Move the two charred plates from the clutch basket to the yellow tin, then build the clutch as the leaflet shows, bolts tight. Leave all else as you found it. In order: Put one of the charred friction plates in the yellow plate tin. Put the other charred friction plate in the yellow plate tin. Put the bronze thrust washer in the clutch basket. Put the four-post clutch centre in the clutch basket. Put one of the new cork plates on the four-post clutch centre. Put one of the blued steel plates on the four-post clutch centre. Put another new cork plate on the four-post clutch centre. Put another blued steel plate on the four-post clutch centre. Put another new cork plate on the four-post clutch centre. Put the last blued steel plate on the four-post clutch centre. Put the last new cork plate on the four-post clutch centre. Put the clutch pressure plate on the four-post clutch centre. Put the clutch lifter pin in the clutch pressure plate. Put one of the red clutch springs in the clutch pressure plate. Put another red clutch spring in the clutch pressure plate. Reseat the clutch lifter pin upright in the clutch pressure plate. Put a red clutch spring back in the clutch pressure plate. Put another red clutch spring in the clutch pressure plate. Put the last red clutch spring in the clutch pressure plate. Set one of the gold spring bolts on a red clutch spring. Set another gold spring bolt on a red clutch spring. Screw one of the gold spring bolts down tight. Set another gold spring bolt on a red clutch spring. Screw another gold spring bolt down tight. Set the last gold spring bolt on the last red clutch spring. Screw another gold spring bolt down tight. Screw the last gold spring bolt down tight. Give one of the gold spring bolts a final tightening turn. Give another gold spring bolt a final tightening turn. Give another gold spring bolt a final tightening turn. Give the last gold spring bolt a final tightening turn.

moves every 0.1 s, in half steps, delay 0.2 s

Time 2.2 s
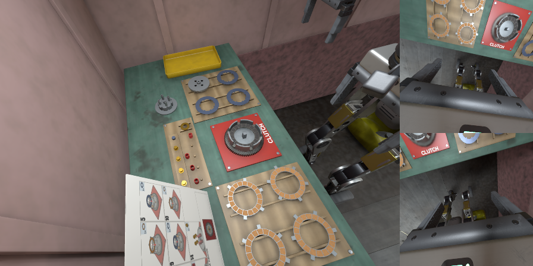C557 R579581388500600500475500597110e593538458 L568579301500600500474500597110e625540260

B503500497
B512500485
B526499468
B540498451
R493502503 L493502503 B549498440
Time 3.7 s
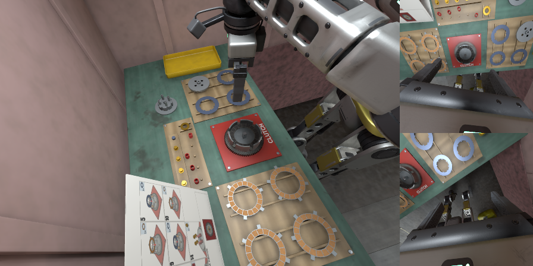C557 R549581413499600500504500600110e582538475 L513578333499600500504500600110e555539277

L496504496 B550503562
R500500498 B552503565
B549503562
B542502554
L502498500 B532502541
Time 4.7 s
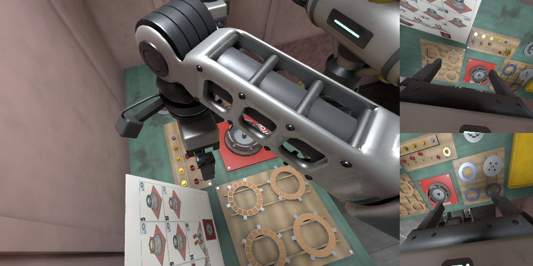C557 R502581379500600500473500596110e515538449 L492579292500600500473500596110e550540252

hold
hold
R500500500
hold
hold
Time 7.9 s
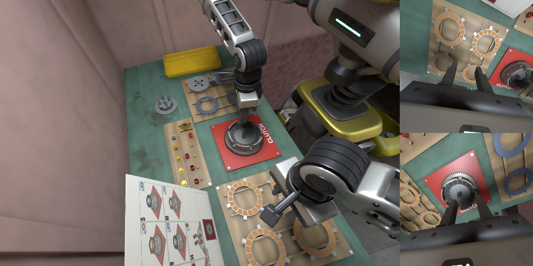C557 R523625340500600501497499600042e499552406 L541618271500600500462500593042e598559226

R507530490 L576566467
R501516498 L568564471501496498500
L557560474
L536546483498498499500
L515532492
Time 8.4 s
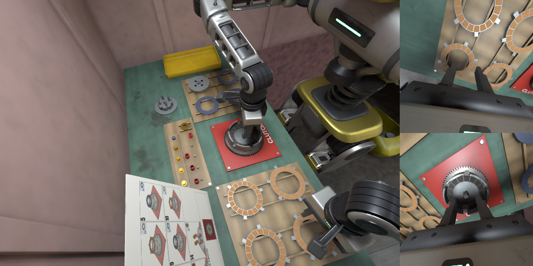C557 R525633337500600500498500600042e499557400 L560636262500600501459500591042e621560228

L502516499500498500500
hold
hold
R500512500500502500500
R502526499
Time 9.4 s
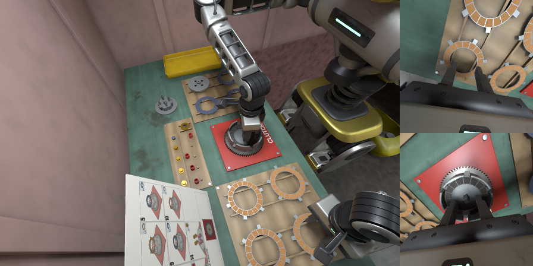C557 R526640336500600500499500600042e500562399 L562640261500600500458500591042e622560229

R500512500
hold
R500500500500500500512
hold
hold
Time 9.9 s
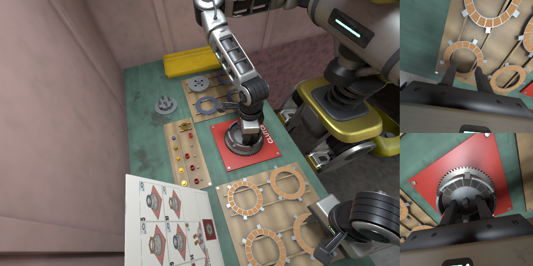C557 R526643336500600500499500600053e500563398 L562640261500600500458500591042e622560229

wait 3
R500496500501500498506
R500480500
R498462499500500500500
R499452504
R497452512
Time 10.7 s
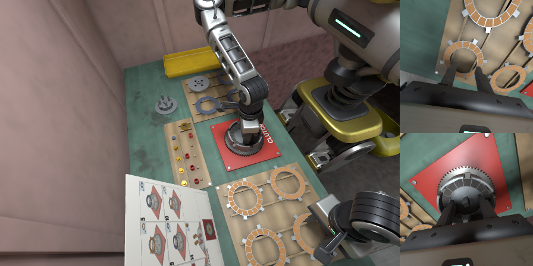C557 R526641336500600500499500600052e499560399 L562640261500600500458500591042e622560229

R484466535
R472482563
R461492587 L500500500
R456498598
R455500602e522486614
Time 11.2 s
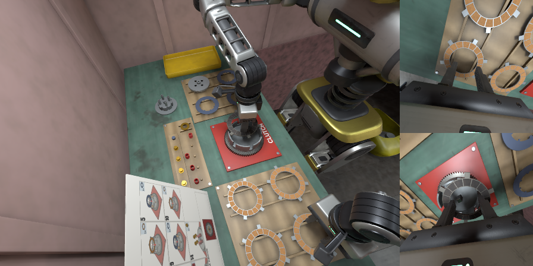C557 R521631346500600500499500600052e499555415 L562640261500600500458500591042e622560229

R455502602e532488610
R455502602e541494607
R455504602e549500601
R455504602e556500597
R455504602
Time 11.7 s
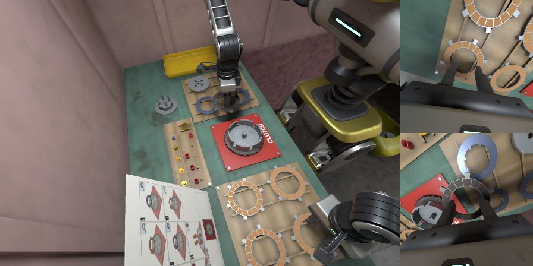C557 R509632374500600500499500600052e509553445 L562640261500600500458500591042e622560229

R453506601
R453508601
R455506602
R455506602
R455506602
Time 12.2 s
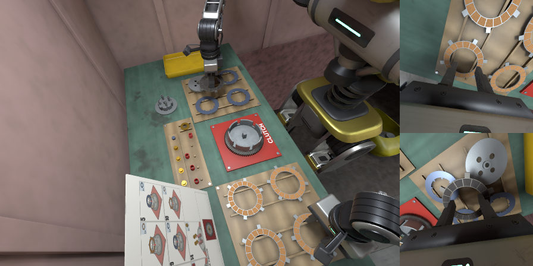C557 R496634402500600500499500600052e526556466 L562640261500600500458500591042e622560229

R455508602
R455510602
R455510602
R455510602
R456510600
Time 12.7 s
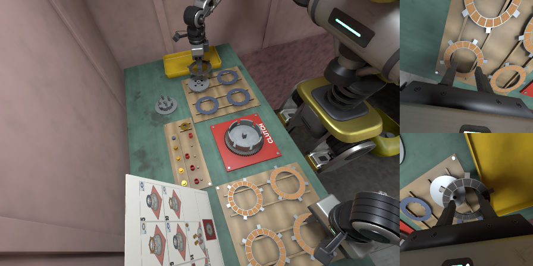C557 R484636430500600500499500600052e538558474 L562640261500600500458500591042e622560229

R459510588e498498501
R467512574e492496498
R476514547e490500497
R489516524e492502498
R496508507e496500499
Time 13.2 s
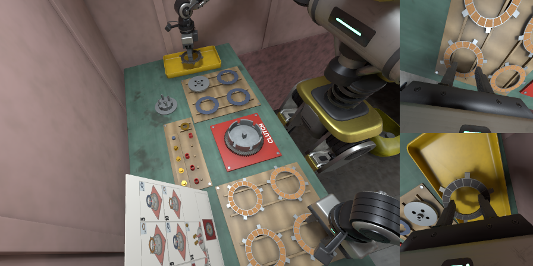C557 R474639454500600500499500600052e538558473 L562640261500600500458500591042e621560229

Re498500501
hold
R500500500
R500502500
R498514499
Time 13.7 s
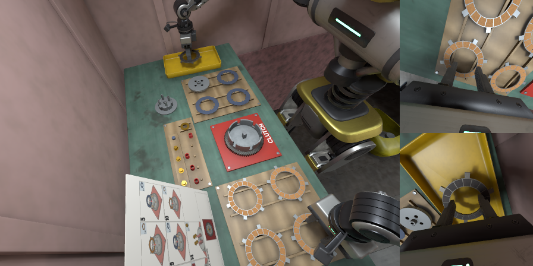C557 R473641456500600500499500600052e537559473 L562640261500600500458500591042e622560229

R498526499
R498532499
R500530500
R500522500
R500512500500500500490
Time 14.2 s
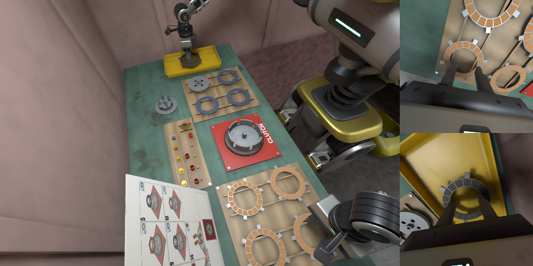C557 R472646456500600500499500600052e535560472 L562640261500600500458500591042e622560229

R500506500
hold
R500498500
R500490500
R500476500
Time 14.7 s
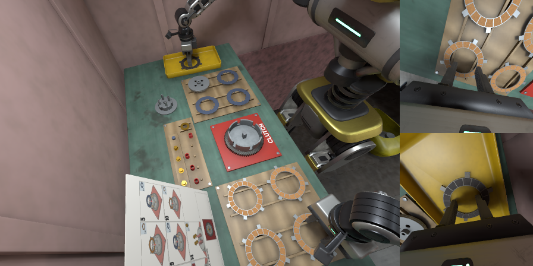C557 R472649456500600500499500600042e534560471 L562640261500600500458500591042e622560229

R501464498
R500462492
R500466477500498500508
R498476448
R497484420500496500500e475488485 Le502500501
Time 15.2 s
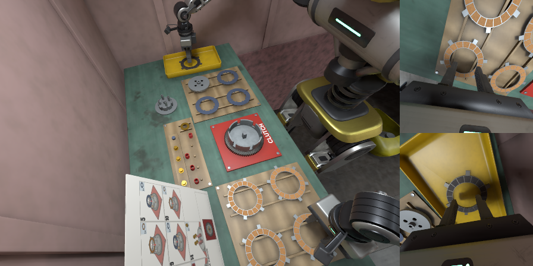C557 R472641453500600500499500600050e536559473 L562640261500600500458500591042e622560229

R498488404500494500500e465486478
R498492396e460490472
R498496394500496500500e452494464
R498498394500494500500e451490459
R498498396498494499500e449488453
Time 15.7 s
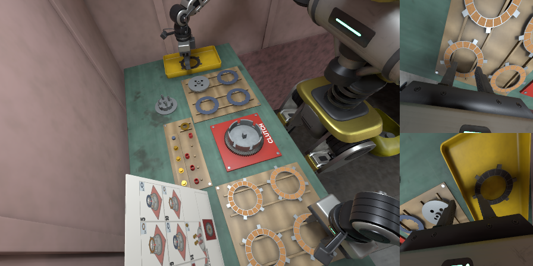C557 R472638431500600501495499600050e527556466 L562640261500600500458500591042e622560229

R498498396498494499500e447494446
R496498393e450496442
R496500393500496500500
R498500394500494500500
R498502394500494500500
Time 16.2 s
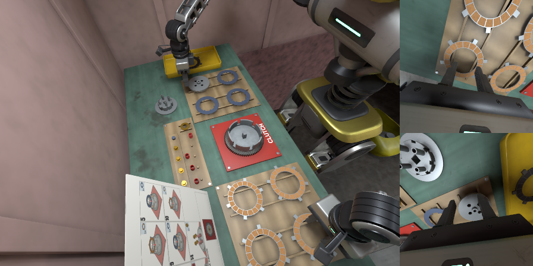C557 R471637402500600500490500600050e512554451 L562640261500600500458500591042e622560229

R498502396498494499500
R498502396498494499500
R498504396e470504415
R497506398499496502500e475506412
R498508410499494502500e483510420
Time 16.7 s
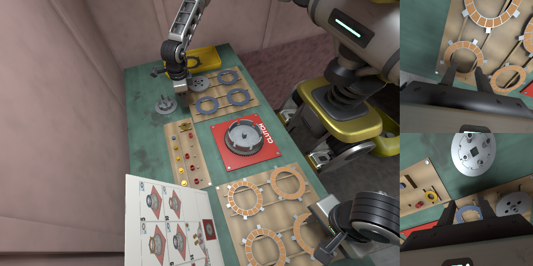C557 R471638370501600500485500599050e502556429 L562640261500600500458500591042e622560229

R499510427
R498512456
R499512481
R499510496
R500504500500498500500
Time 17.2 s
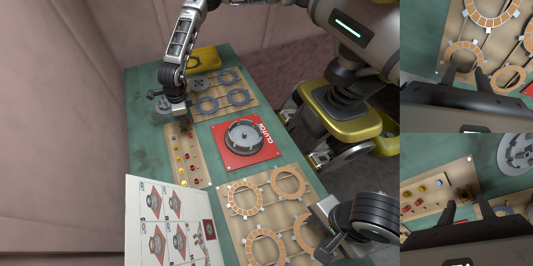C557 R470640353500600500482500598050e499559414 L562640261500600500458500591042e622560229

hold
hold
hold
R500512500
R501522502
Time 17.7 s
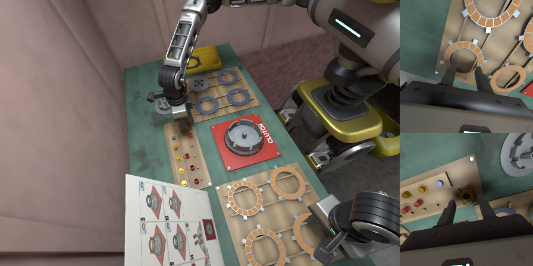C557 R470641353500600500482500598050e499559413 L562640261500600500458500591042e622560229

R501524502
R500520500
R500516500
R500512500
hold
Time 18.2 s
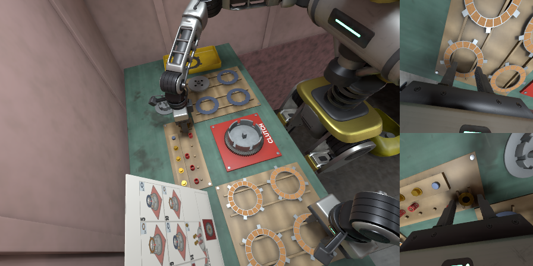C557 R470647354500600500481500598050e499562413 L562640261500600500458500591042e622560229

R500504500
R500502500500500500472
hold
hold
hold
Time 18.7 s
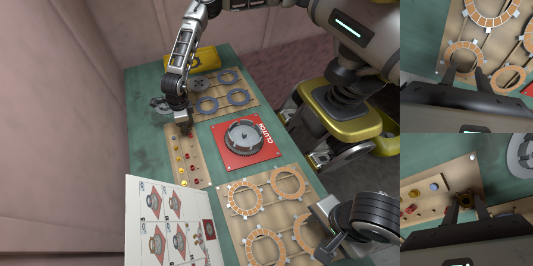C557 R470648353500600500481500598035e499563412 L562640261500600500458500591042e622560229

hold
R500498500
R502496501
R509486498
R522474494
R552458483
R582444473
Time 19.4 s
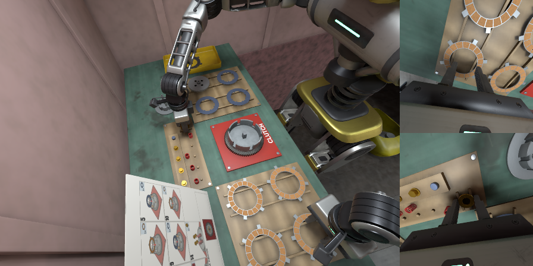C557 R471648353499600500480499598035e499562413 L562641261501600500458500591042e622561229

R584458474
R584468474
R589470471e500470484
R593472472
R593476472
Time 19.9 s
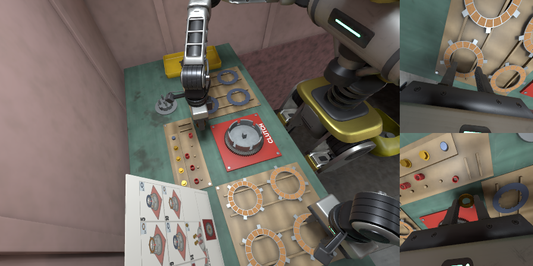C557 R492636347500600500482500598034e499553412 L562640261500600500458500591042e622560229

R591478471
R591486471
R587494472
R569506478
R545518486
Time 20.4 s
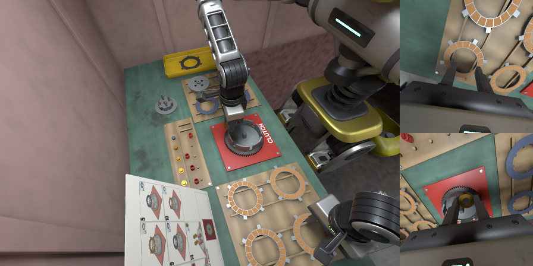C557 R517631339500600500482500598034e500550402 L562640261500600500458500591042e622560229

R523524492
R507524498
R500514500
hold
R500500500
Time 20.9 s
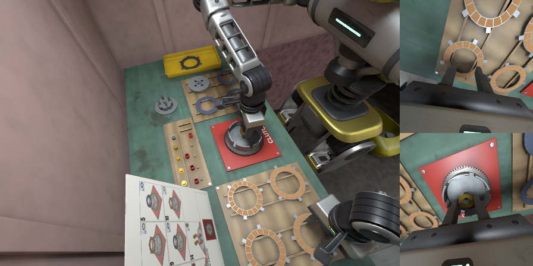C557 R526636336500600500482500598034e500553398 L562640261500600500458500591042e622560229

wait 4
R500504500
R500510500
R500510500
R500508500
R502508501
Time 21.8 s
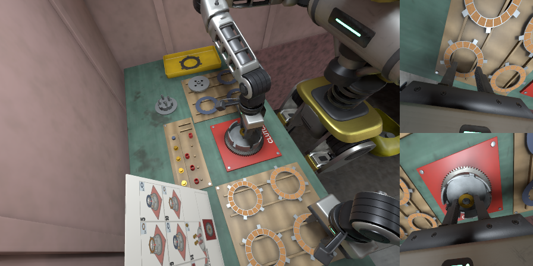C557 R526637336500600500481500598034e500554397 L562640261500600500458500591042e622560229

R502508501
R500506500
hold
R500502500
hold
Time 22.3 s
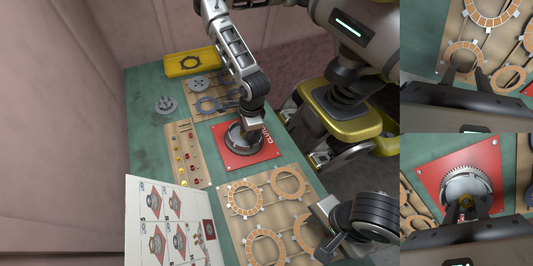C557 R526639336500600500482500598034e500555397 L562640261500600500458500591042e622560229

R500500500
hold
R500502500
R500512500
R500522500
R500524500e499508496
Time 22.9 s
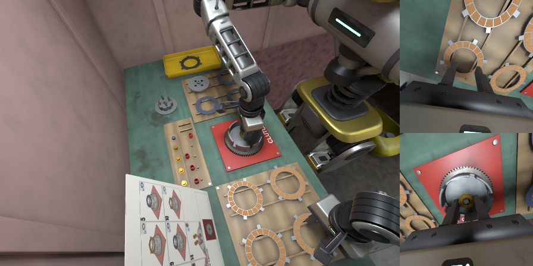C557 R526640336500600500481500598034e500556397 L562640261500600500458500591042e622560229

R500520500500500500511e502506494 Le500502500
R500512500
hold
hold
hold
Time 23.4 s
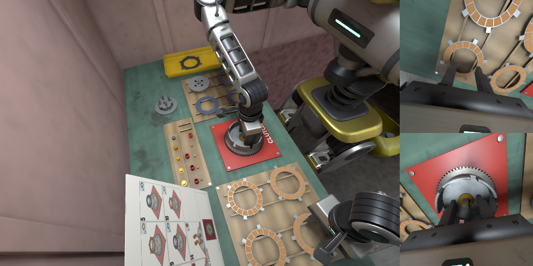C557 R526644336500600500481500598045e500558396 L562640261500600500458500591042e622560229

R500498500
R500492500
R500476500
R498460499
R496452501
R490452507500502500533
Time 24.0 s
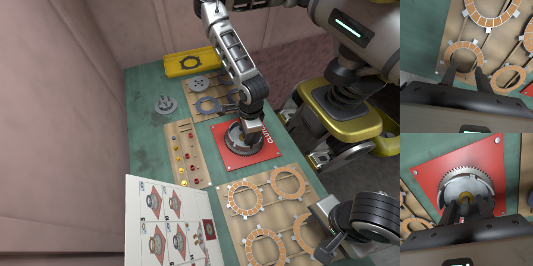C557 R526639336500600500481500598045e500555397 L562640261500600500458500591042e622560229

R467468520500508500500
R442484536500512500500
R422494549500514500500
R410496556500516500500
R405498559500518500500
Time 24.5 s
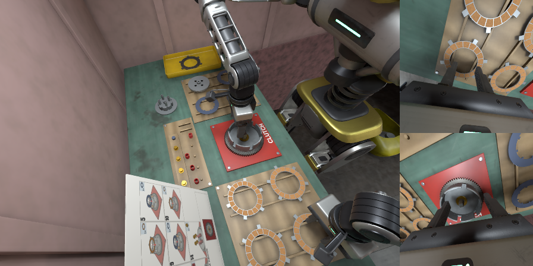C557 R514632343500600500489500599078e499550409 L562640261500600500458500591042e622560229

R405500559500518500500e508498562
R405502559500518500500e509496550
R405502557500518500500
R405502557502518501500
R405502557502518501500
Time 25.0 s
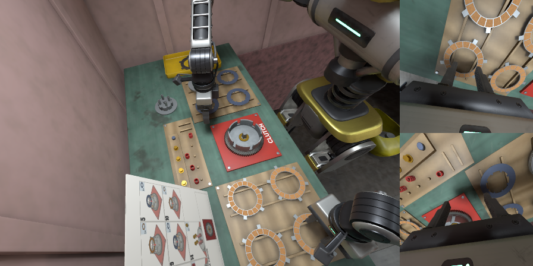C557 R488632359501600499506500600078e501550425 L562640261500600500458500591042e622560229

R405502557499518502500
R405502559499518502500
R405504559500518500500
R408506555500518500500
R418508548501516502500
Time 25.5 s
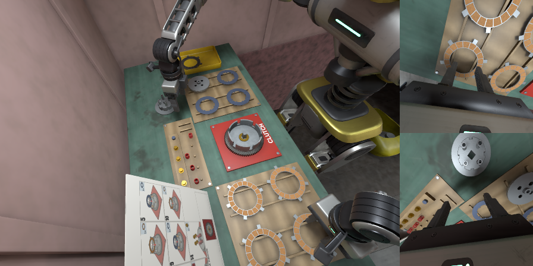C557 R462632375501600500523500597078e502554430 L562640261500600500458500591042e622560229

R432510541501512502500
R458512526500508500500
R480516511500504500500
hold
hold
